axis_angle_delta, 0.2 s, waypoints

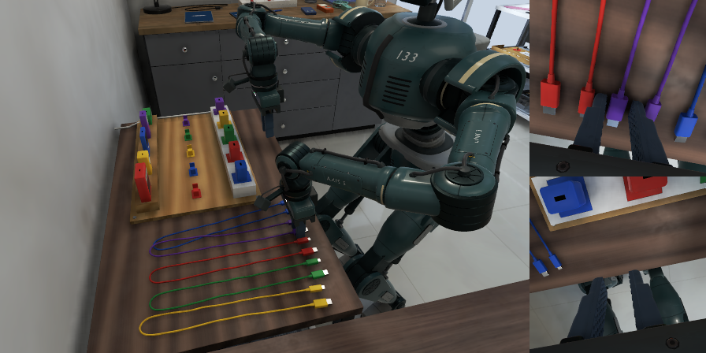R 399 -84 145, -8 2 -100, -18 -98 0, 24. L 426 148 1, -10 1 -99, -17 -99 1, 24. Base. Camera 738 636 614, -33 -71 -62, -91 42 0

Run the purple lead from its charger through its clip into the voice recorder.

right position: 0.0 0.0 0.0
left position: 0.0 0.0 -0.1; rotation: -0.42 -0.91 0.00 0.5; gripper: 0.0
base: 0.0 0.0 0.0
